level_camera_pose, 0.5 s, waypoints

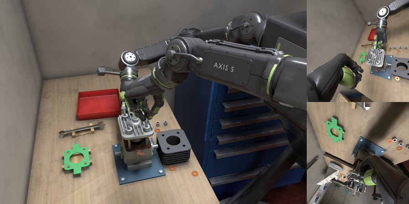R -94 543 708, 4 -12 -99, 7 99 -11, 0, tips -2 44 122, 20 34 78, 6 44 74, -10 40 66, -22 39 59. L -19 425 551, 0 100 0, 86 0 -52, 0, tips 14 -38 120, 25 -52 126, 4 -50 125, -10 -43 55, -22 -42 50. Base. Camera 706, 0 57 82, 100 0 0
R476636427504488401507599489000t500500500i500500500m500500500r500500500l500500500 L495606388500600500586500448000t500500500i500500500m500500500r500500500l500500500 B500500500

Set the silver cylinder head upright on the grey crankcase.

R475635428509489401509599490001t496500499i500499499 L495606388500600499586500448000t505469485i494517491m500515489r500501501l501501501
